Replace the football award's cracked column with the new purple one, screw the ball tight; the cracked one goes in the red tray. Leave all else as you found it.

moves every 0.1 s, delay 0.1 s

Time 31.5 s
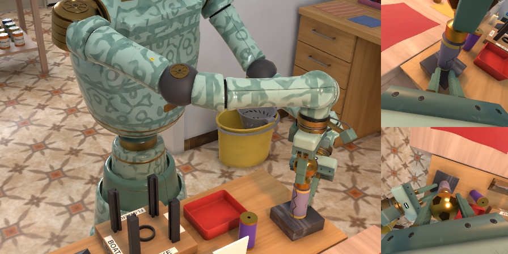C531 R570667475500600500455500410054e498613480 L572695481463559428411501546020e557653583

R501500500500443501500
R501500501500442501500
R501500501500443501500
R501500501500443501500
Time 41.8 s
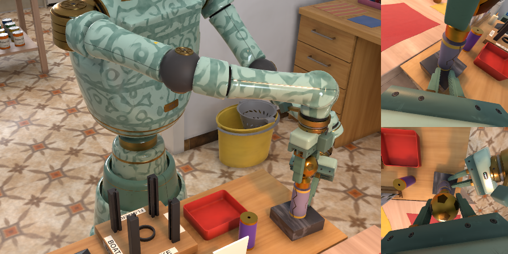C531 R570667475500600500566500575054e498604479 L572695481463559428411501546020e557653583

R501500500500491500500
R501500500500470500500
R501499500500451501500
R501499500500444501500
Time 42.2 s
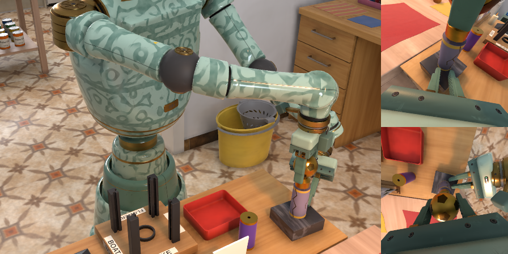C531 R570667475500600500551500586054e498603478 L572695481463559428411501546020e557653583

R501499500500443501500
R500499500500443500500
R501499500500443500500e500500499
R501499500500443501500
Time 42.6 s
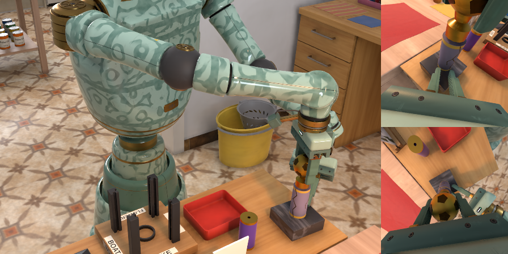C531 R570667475500600500471500596054e498602478 L572695481463559428411501546020e557653583

R501500500500443501500
R501500500500443501500
R501499500500442501500
R500499500500442501500
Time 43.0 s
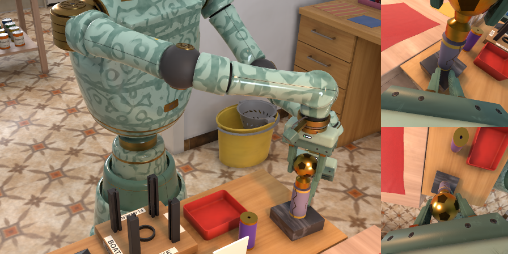C531 R570667475500600500410500543054e498601479 L572695481463559428411501546020e557653583

R500499500500443501500
R500498499500443501500
R500497499500452501500
R500497499500473501500
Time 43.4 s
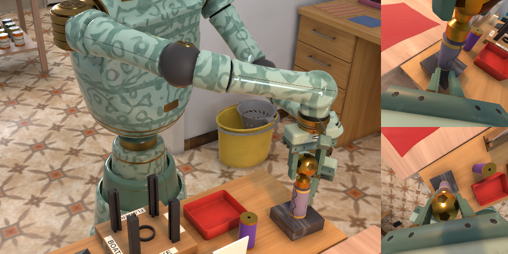C531 R570667475501600500408501461054e498600478 L572695481463559428411501546020e557653583

hold
hold
R500500500
hold
hold
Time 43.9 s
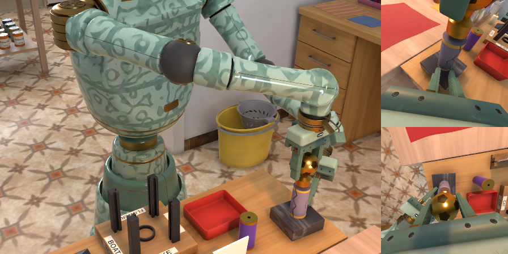C531 R570666475500600500420500441054e499599478 L572695481463559428411501546020e557653583

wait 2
R499489498 L500501502
R497480495 L500490503503500500540
R488480483500502500500 L501474502500500500540
R477487473500503500500 L502463502498500501540
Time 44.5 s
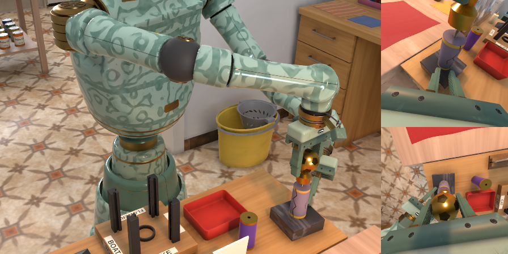C531 R569662474500600500419500441054e498596477 L573694482463561429411500546035e558653584

R470492465500504500500 L502469503498500501500
R469496462500505500500 L501479502498500501500
R469498460500505500500 L501490502
R469498461500505501500
